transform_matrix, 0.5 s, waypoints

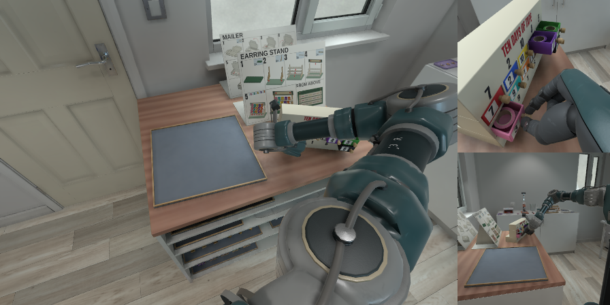R 274 -622 887, 34 -55 -76, -85 -53 0, 0, tips 18 36 124, 19 54 126, 7 44 63, -10 41 57, -21 41 51. Base. Head -50 48. Camera 102 -67 1422, 43 -51 -74, -77 -64 0
matrix: 0.400 -0.849 0.344 0.274 -0.650 -0.528 -0.547 -0.622 0.646 -0.005 -0.763 0.887; gripper: 0.000; thumb: 0.018 0.036 0.124; index: 0.019 0.054 0.126; middle: 0.007 0.044 0.063; ring: -0.010 0.041 0.057; little: -0.021 0.041 0.051
base: 0.000 0.000 0.000
head: -0.872 0.833

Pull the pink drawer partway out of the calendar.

matrix: 0.403 -0.849 0.342 0.267 -0.651 -0.529 -0.544 -0.612 0.643 -0.004 -0.766 0.886; thumb: 0.018 0.062 0.112; index: 0.021 0.027 0.112; middle: 0.007 0.045 0.063; ring: -0.010 0.042 0.056
